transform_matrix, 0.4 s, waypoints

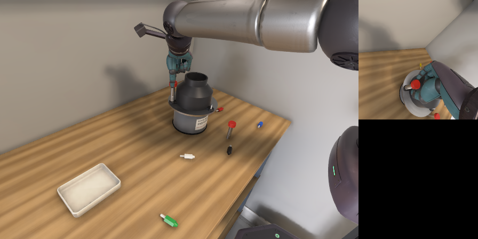R 655 33 198, 0 0 -100, 48 -88 -1, 20, tips 15 23 124, 15 71 125, 7 44 66, -10 42 57, -22 41 52. Base. Camera 307 546 483, 42 -70 -58, -82 -56 8
matrix: 0.877 0.481 -0.005 0.655 0.481 -0.877 0.004 0.033 -0.002 -0.006 -1.000 0.198; gripper: 0.020; thumb: 0.015 0.023 0.124; index: 0.015 0.071 0.125; middle: 0.007 0.044 0.066; ring: -0.010 0.042 0.057; little: -0.022 0.041 0.052
base: 0.000 0.000 0.000

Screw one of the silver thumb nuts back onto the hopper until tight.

matrix: 0.225 0.974 -0.007 0.654 0.974 -0.225 -0.001 0.032 -0.002 -0.006 -1.000 0.195; middle: 0.007 0.043 0.073; ring: -0.010 0.040 0.065; little: -0.021 0.039 0.059
